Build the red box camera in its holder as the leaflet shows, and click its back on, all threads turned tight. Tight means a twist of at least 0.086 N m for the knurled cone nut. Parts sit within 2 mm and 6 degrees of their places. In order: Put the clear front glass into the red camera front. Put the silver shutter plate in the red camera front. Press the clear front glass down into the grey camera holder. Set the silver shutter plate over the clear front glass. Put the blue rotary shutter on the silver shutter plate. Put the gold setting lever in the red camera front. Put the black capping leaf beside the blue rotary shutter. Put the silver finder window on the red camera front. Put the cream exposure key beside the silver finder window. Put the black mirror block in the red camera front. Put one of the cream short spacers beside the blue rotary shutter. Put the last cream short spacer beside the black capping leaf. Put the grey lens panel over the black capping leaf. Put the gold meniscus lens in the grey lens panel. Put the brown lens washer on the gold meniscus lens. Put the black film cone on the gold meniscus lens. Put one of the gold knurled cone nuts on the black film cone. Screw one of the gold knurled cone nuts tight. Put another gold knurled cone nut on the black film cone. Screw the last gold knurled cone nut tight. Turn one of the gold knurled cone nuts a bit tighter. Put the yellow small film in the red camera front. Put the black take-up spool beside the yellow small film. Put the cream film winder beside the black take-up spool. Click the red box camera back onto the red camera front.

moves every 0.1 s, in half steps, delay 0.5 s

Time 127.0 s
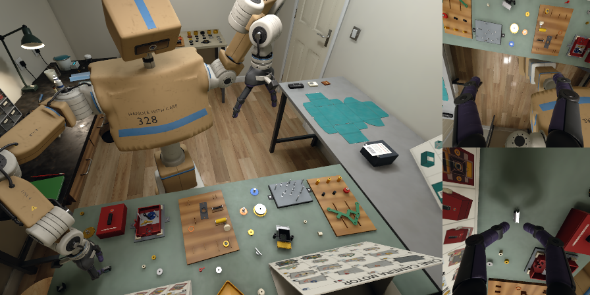C546 R390703308501600500461500592024t500480646i500520647e354601335 L526601397500600500408500461126t500575646i500426647e535537452

R500510503
hold
hold
Rt500505500i500494500
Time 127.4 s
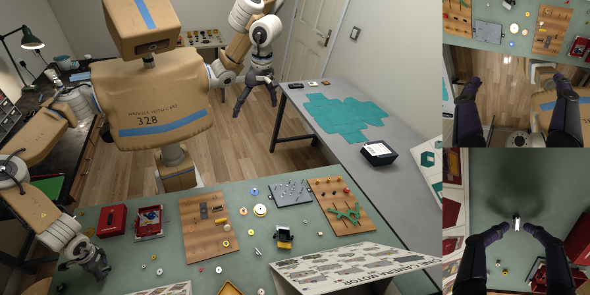C546 R390713308500600500461499592024t500480646i500520647e357607334 L526601397500600500408500461126t500575646i500426647e535537452

hold
Rt500505500i500494500
Rt500505500i500494500
Rt500505500i500494500
Rt500503500i500494500
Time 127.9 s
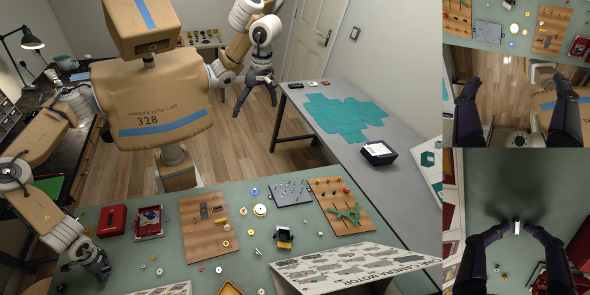C546 R390715308500600500461500592024t500480646i500520647e358609335 L526601397500600500408500461126t500575646i500426647e535537452

Rt500507497i500488495
Rt500515492i500477487
Rt500522488i500469481
Rt500521489
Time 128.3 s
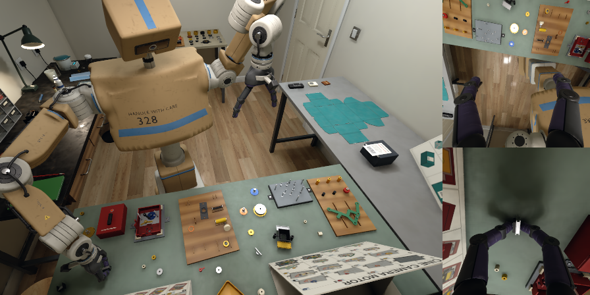C546 R390715308500600500461500592011t500486646i500513647e358609335 L526601397500600500408500461126t500575646i500426647e535537452

Rt500521489
hold
hold
R501492502
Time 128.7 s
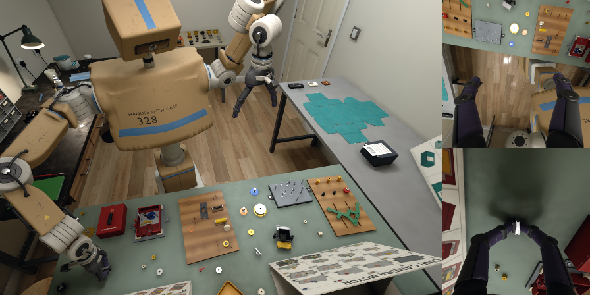C546 R390715308500600500461500592007t500488646i500511647e358609335 L526601397500600500408500461126t500575646i500426647e535537452

R501484502
R500472503
R500464503
R500464503
R500466503
R500480503
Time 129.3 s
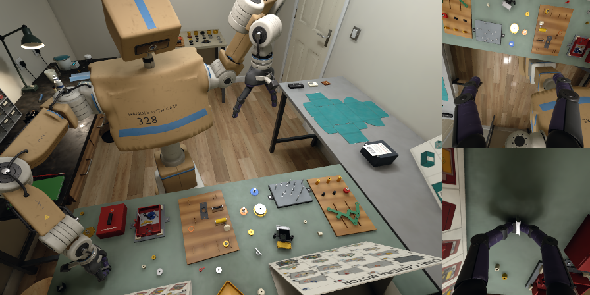C546 R390715308500600500461500592006t500488645i500511647e358609335 L526601397500600500408500461126t500575646i500426647e535537452

hold
hold
R500496503
R501492504
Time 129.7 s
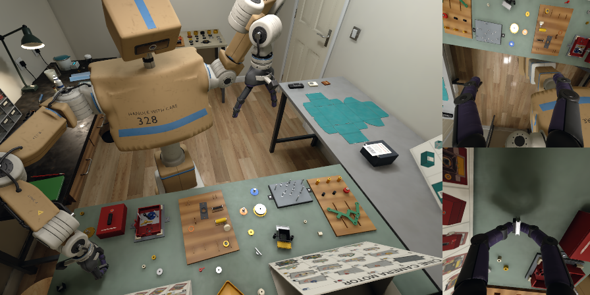C546 R390708308500600500461500592006t500488645i500511647e356605335 L526601397500600500408500461126t500575646i500426647e535537452

R508476509500502500500
R517458520500504500500e503472497
R539442541500508500500
R560442560503510500500
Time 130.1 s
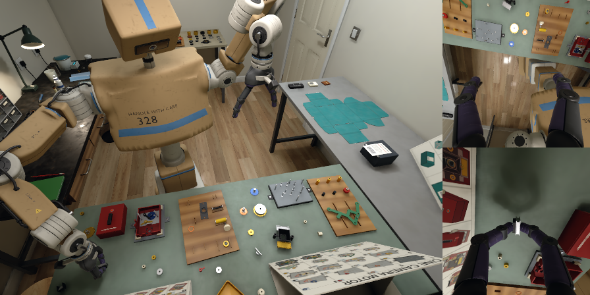C546 R390707308500600500461500592006t500488645i500511647e355604335 L526601397500600500408500461126t500575646i500426647e535537452

R578460576503512500500
R587486584501514502500
R593496591503516500500
R589502590503516500500
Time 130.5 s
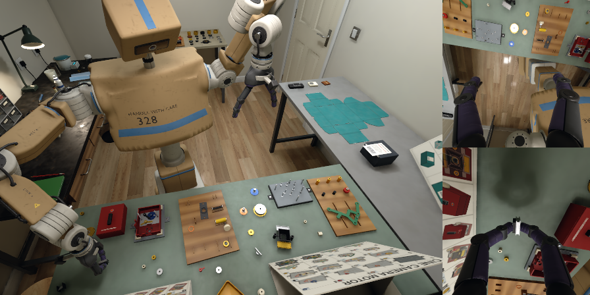C546 R392701310500600500463500593006t500488645i500511646e355601335 L526601397500600500408500461126t500575646i500426647e535537452

R566518567503512500500e572518500
R545536548502508499500
R520544525
R505544509500502500500
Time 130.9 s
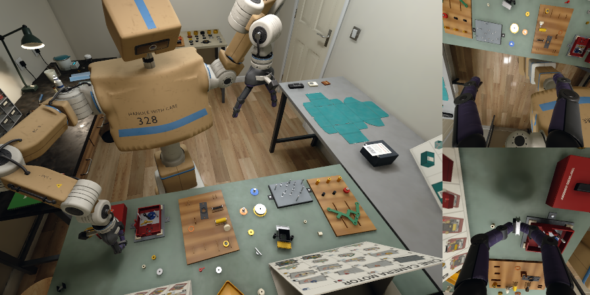C546 R409695326499600500472500596006t500488645i500511646e362597333 L526601397500600500408500461126t500575646i500426647e535537452

R498526501
R498506501
R497498503
hold
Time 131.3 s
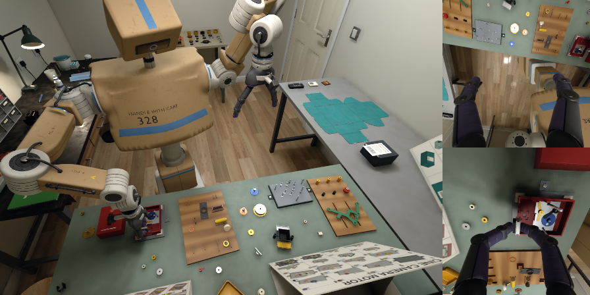C546 R422700339499600502480498598006t500488645i500511646e376601333 L527601397500600500408500461126t500575646i500426647e535537452

R498498501
hold
R498502501
R498510501
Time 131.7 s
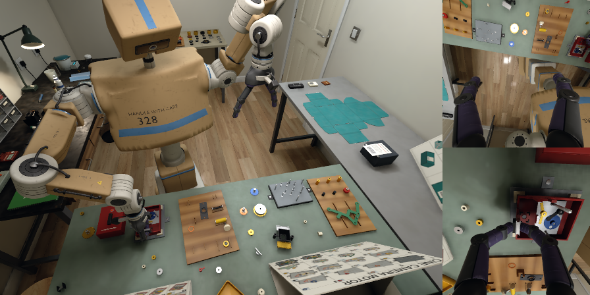C546 R423705339499600502480498598006t500488645i500511646e379606334 L527601397500600500408500461126t500575646i500426647e535537452

R498512501
R498510501
R497506503499500498500
hold
hold
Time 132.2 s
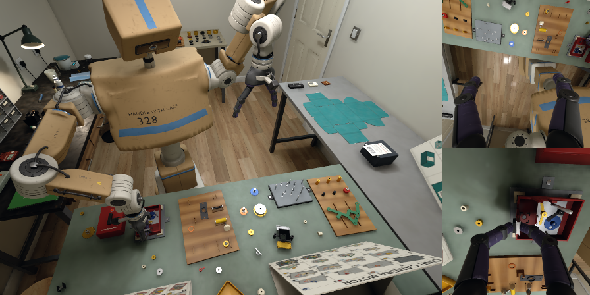C546 R423706339499600502480498598006t500488645i500511646e378606334 L527601397500600500408500461126t500575646i500426647e535537452

hold
R498498501
R498496501
R498498501
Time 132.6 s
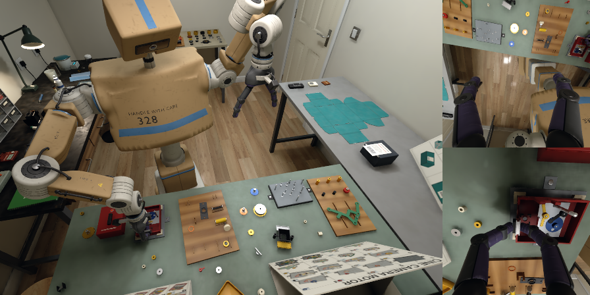C546 R422707339500600501480499598006t500488645i500511646e378608334 L527601398500600500408500461126t500575646i500426647e535537452

R499500498
R500500500
R501500502
R501500504
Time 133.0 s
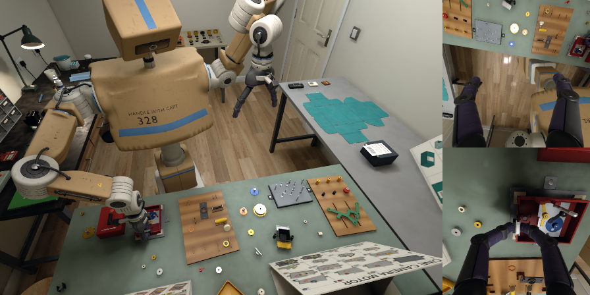C546 R423707339500600501480499598006t500488645i500511646e378608334 L527601397500600500408500461126t500575646i500426647e535537452

R499500506
R497500505
R494500505
R494500502
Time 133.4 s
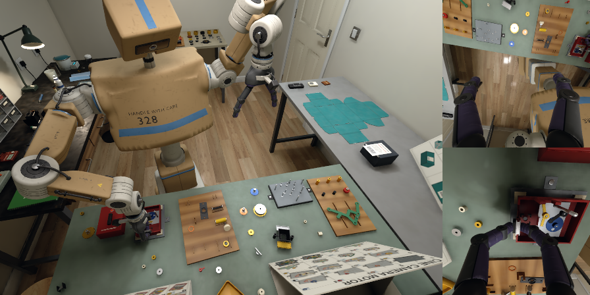C546 R423707339500600501480499598006t500488645i500511646e378608334 L527601398500600500408500461126t500575646i500426647e535537452

R494500499
R497500497
R500500497
R503500500
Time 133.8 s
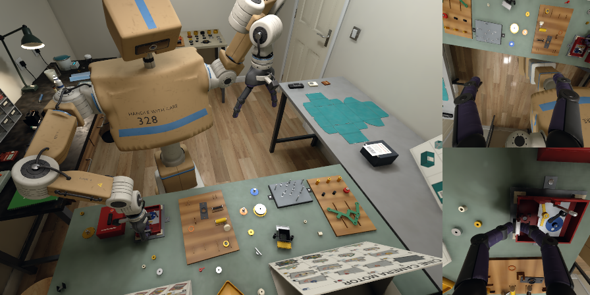C546 R423707339500600501480499598006t500488645i500511646e378608334 L527601397500600500408500461126t500575646i500426647e535537452

R505500503
R503500503
R498502504
hold
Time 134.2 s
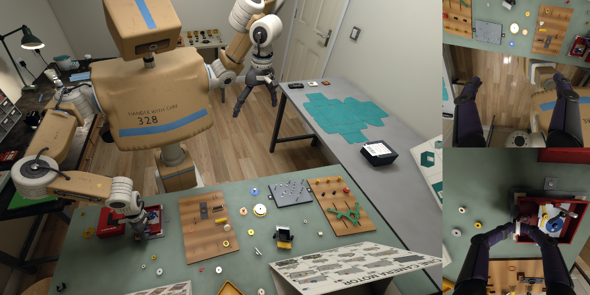C546 R422707339500600501480499598006t500489645i500511646e378608334 L527601398500600500408500461126t500575646i500426647e535537452

hold
R498498504
hold
R498498504
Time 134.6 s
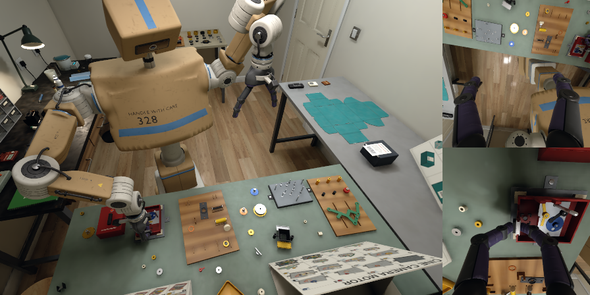C546 R423707339500600501480499598006t500489645i500511646e378608334 L527601397500600500408500461126t500575646i500426647e535537452

R501498504
R501500502
R500500497
R497500497
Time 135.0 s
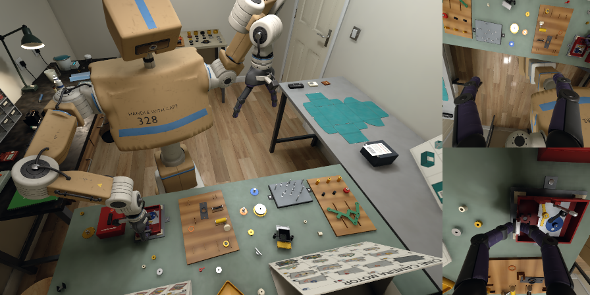C546 R423707339500600501480499598006t500488645i500511646e378608334 L527601397500600500408500461126t500575646i500426647e535537452

R493500498
R491500502
R493500504
R496498508
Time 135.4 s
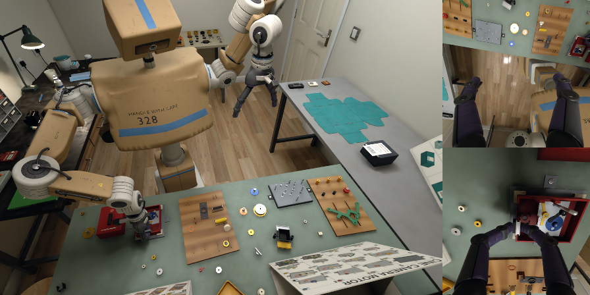C546 R423707339500600501480499598006t500489645i500511646e378608334 L527601397500600500408500461126t500575646i500426647e535537452

R499498508
R504500505
R505500503
R504500499
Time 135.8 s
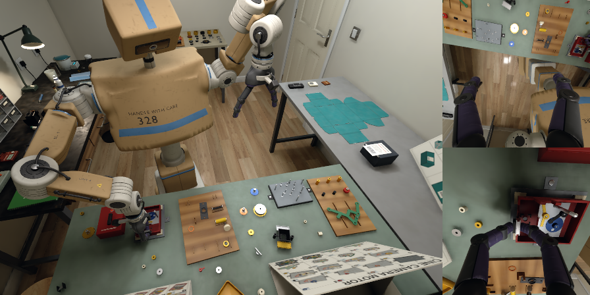C546 R422707339500600501480499598006t500488645i500511646e378608334 L527601397500600500408500461126t500575646i500426647e535537452

R502500496
R497500497
R496502501
R494502502
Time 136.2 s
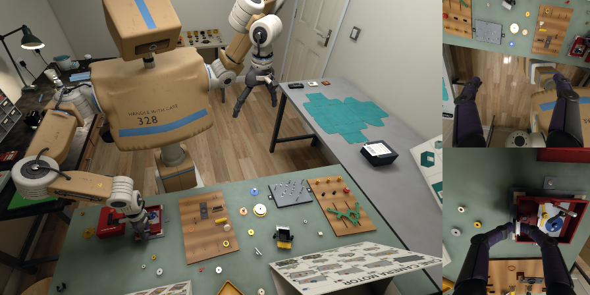C546 R423707339500600501480499598006t500488645i500511646e378608334 L526601397500600500408500461126t500575646i500426647e535537452

hold
hold
R497498503
hold
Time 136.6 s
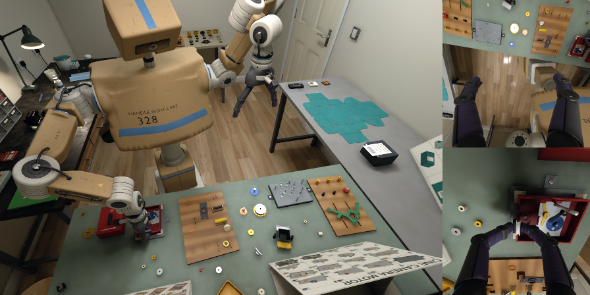C546 R423707339500600502480498598006t500489645i500511646e378608334 L527601397500600500408500461126t500575646i500426647e535537452

R496498501
R494498502
R496500501
R499500498
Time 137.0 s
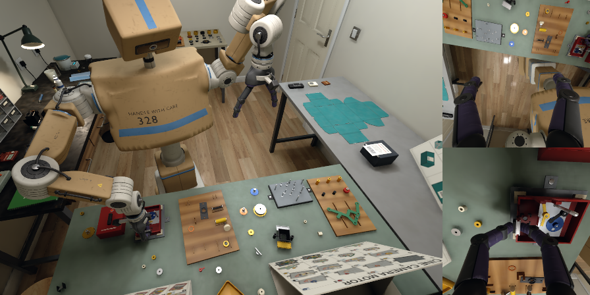C546 R423707339500600501480499598006t500488645i500511646e378608334 L527601397500600500408500461126t500575646i500426647e535537452

R502498499
R503498500
R503500503
R502500506
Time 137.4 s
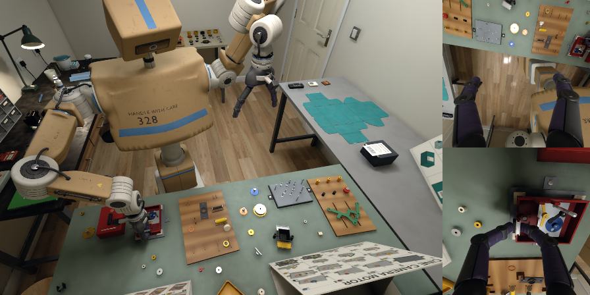C546 R422707339500600501480499598006t500488645i500511646e378608334 L527601397500600500408500461126t500575646i500426647e535537452

R498500507
R495500507
R494500502
R493500498
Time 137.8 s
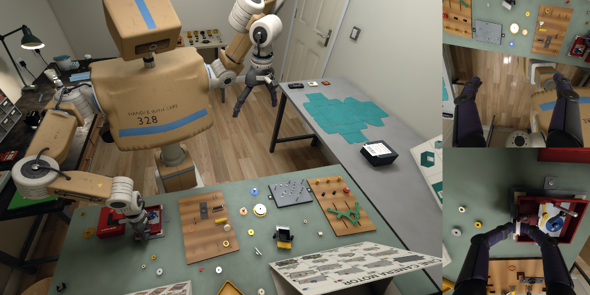C546 R423707339500600501480499598006t500489645i500511646e378608334 L527601397500600500408500461126t500575646i500426647e535537452

R496500495
R501500494
R502500499
R501500504
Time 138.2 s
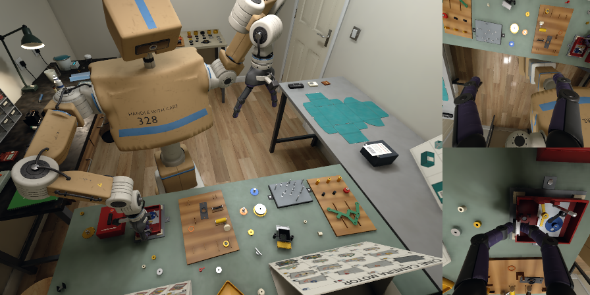C546 R422707339500600501480499598006t500488645i500511646e378608334 L527601397500600500408500461126t500575646i500426647e535537452

hold
hold
R500502503
hold
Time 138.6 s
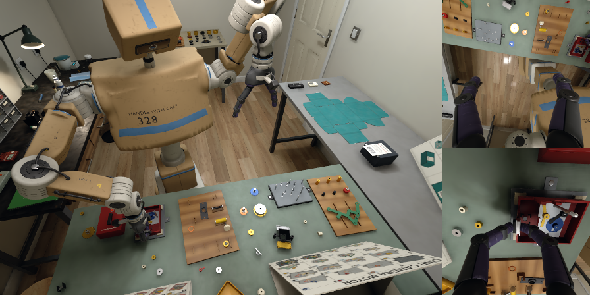C546 R422707338500600502480498598006t500489645i500511646e378608334 L527601398500600500408500461126t500575646i500426647e535537452

R500500503
R500494503
R500490503
R500486503
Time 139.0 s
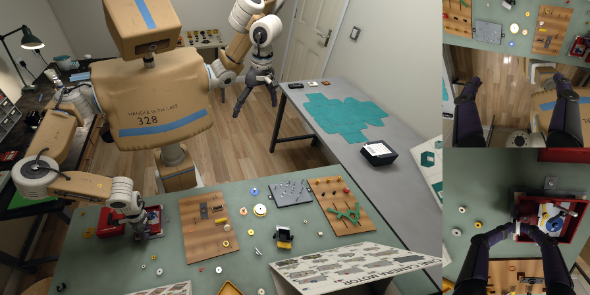C546 R422707339500600501480499598006t500489645i500511646e378608334 L527601397500600500408500461126t500575646i500426647e535537452

R500484503
R500488503
R498494501
hold
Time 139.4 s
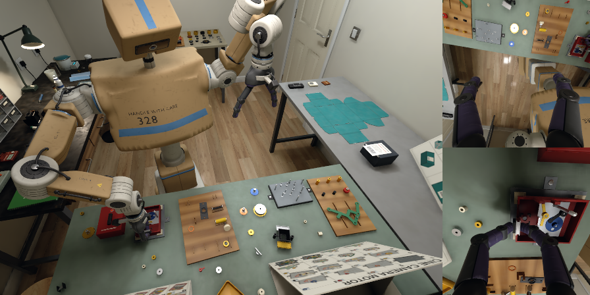C546 R422707339500600501480499598006t500488645i500511646e378608334 L527601397500600500408500461126t500575646i500426647e535537452

hold
Rt500520490i500469482
hold
hold
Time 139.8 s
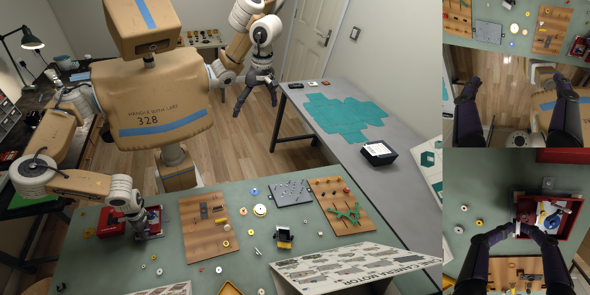C546 R423705339500600501480499598006t500488645i500511646e378607334 L527601397500600500408500461126t500575646i500426647e535537452

R497498500
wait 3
R498504501
R498512501
R497512503
R497508503
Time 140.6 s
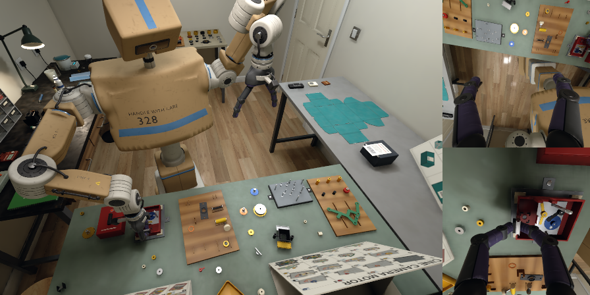C546 R422705339500600501480499598006t500488645i500511646e377607334 L527601397500600500408500461126t500575646i500426647e535537452

R498504501
hold
hold
hold
R500498503
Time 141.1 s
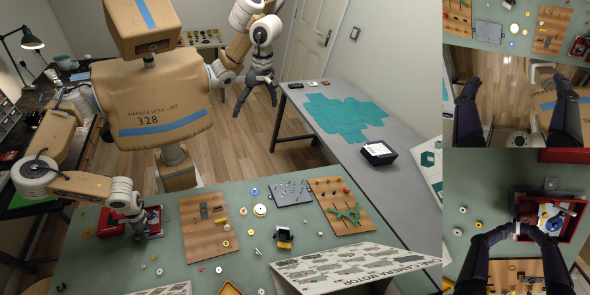C546 R422707339500600501480499598006t500488645i500511646e378608334 L527601397500600500408500461126t500575646i500426647e535537452

R498496501
hold
R499500498
R500500500
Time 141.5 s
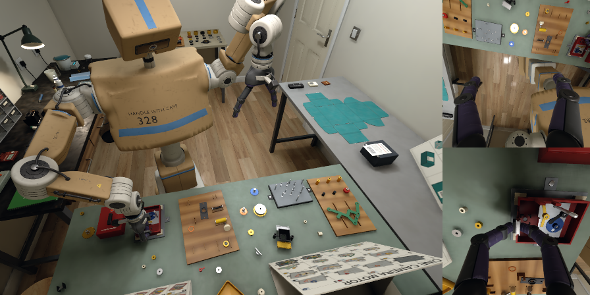C546 R422707339500600501480499598006t500488645i500511646e377608334 L526601397500600500408500461126t500575646i500426647e535537452

R501500502
R501500504
R499500506
R498500507
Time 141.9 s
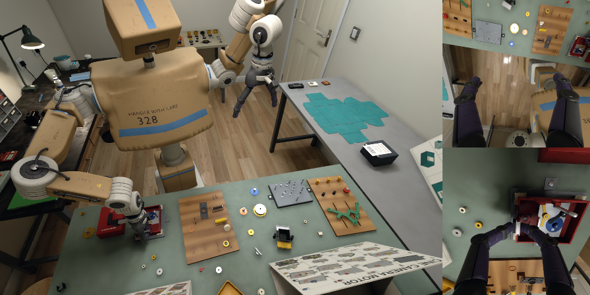C546 R422707338500600501480499598006t500488645i500511646e377608334 L527601397500600500408500461126t500575646i500426647e535537452

R495500504
R494500502
R494500499
R497500497
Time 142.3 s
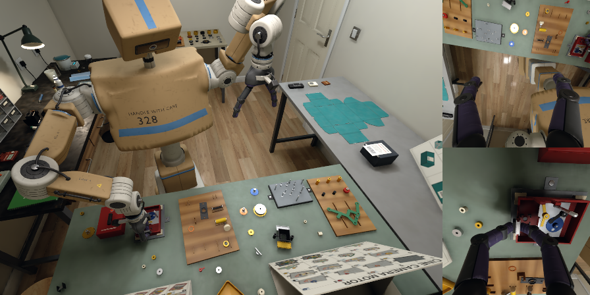C546 R422707339500600501480499598006t500488645i500511646e378608334 L526601397500600500408500461126t500575646i500426647e535537452

R502498496
R503496500
R505496503
R503498503
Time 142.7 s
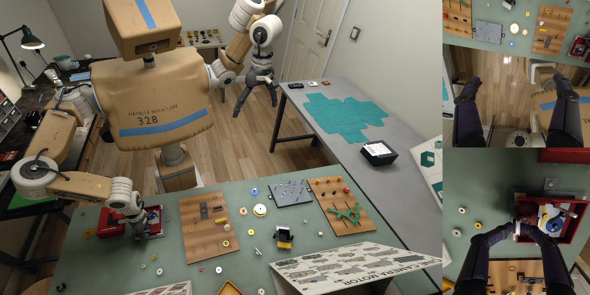C546 R422707339500600501480499598006t500488645i500511646e377608334 L527601397500600500408500461126t500575646i500426647e535537452

R497498503
hold
R497498503
hold
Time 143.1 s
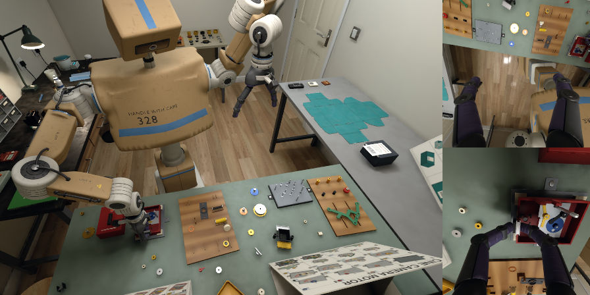C546 R422708338500600502480498598006t500488645i500511646e378609334 L527601398500600500408500461126t500575646i500426647e535537452

hold
R498500501
R498502501
hold
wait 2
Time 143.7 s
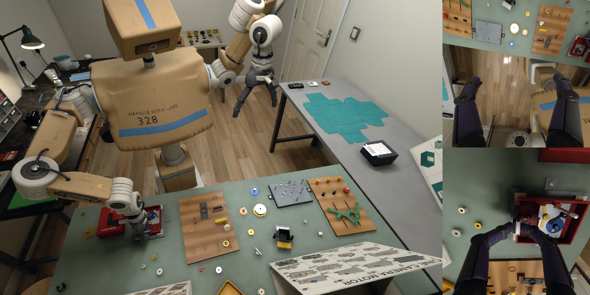C546 R422708339500600501480499598006t500488645i500511646e378609334 L527601397500600500408500461126t500575646i500426647e535537452

R497508503
R497518503e510510502
R498518501e510510502
R501510502e507508502
R500504503e506502501
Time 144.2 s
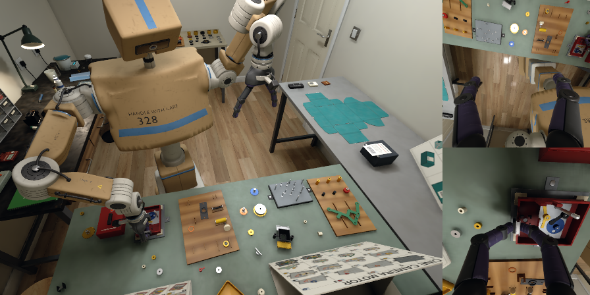C546 R422708339500600501480499598006t500488645i500511646e378609334 L527601397500600500408500461126t500575646i500426647e535537452

R498500501e503500500
hold
hold
Rt500515493i500476487
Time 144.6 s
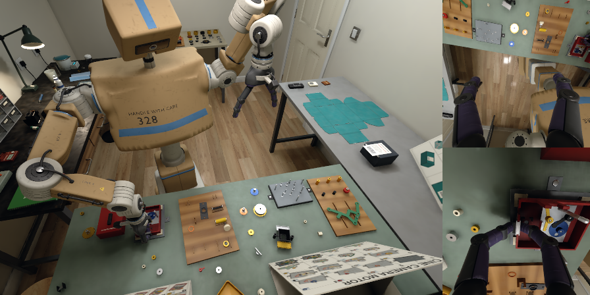C546 R422712339500600501480498598006t500488645i500511646e379610334 L527601397500600500408500461126t500575646i500426647e535537452

Rt500505498i500491497
Rt500499500i500501500
Rt500497500i500503500
Rt500495500i500505500
hold
Rt500498500i500503500
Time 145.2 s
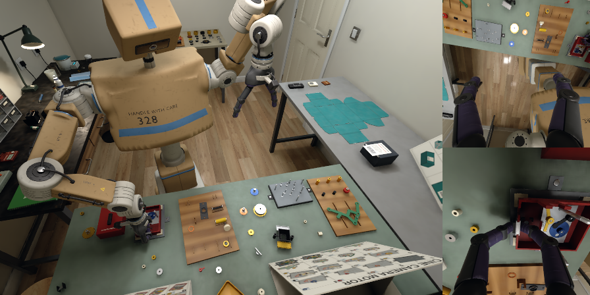C546 R422712339500600501480499598007t500488645i500511646e379611334 L527601397500600500408500461126t500575646i500426647e535537452

Rt500499500i500502500
hold
hold
R498482501t500499500
R498464501
